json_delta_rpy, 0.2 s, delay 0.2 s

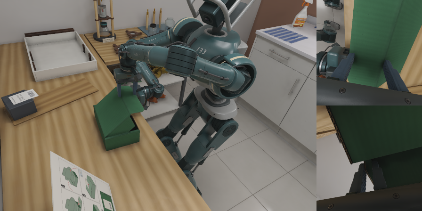R 458 -67 928, 100 3 -1, -3 100 6, 14. L 432 6 1003, 5 -1 -100, 100 5 5, 60. Base. Camera 602 814 1614, -29 -71 -64, -94 32 7

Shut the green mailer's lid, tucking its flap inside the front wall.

{"right": {"position": {"x": -24.4, "y": -1.5, "z": 2.4}, "rotation": {"roll": 0.0, "pitch": 0.0, "yaw": 0.2}, "grip": 0.12}}
